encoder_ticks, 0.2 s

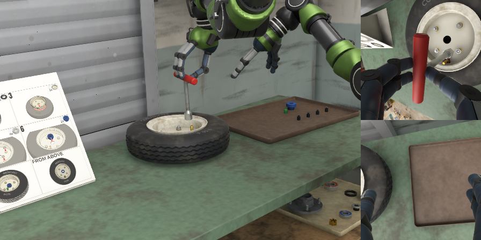R joints 18 16 108 46 -97 84, 633 -303 204, 53 -6 -85, -12 -99 0, 126, tips 0 -75 146, 12 74 147, -12 74 146. L joints -31 57 46 7 -100 108, 679 -69 222, 14 53 -84, -21 -81 -54, 13, tips 0 13 145, 12 -17 147, -12 -16 146. Torso joints 706. Base. Camera -344 849 505, 72 -63 -29, -66 -75 -4
2252,2228,3275,2567,941,3007,126,0,-75,146,12,74,147,-12,74,146,1696,2691,2571,2126,909,3277,13,0,13,145,12,-17,147,-12,-16,146,706,0,0,2048

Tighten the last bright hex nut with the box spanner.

2252,2227,3276,2567,941,3007,126,0,-75,146,12,74,147,-12,74,146,1677,2635,2663,2107,839,3058,0,0,-11,132,12,4,138,-12,4,138,706,0,0,2048
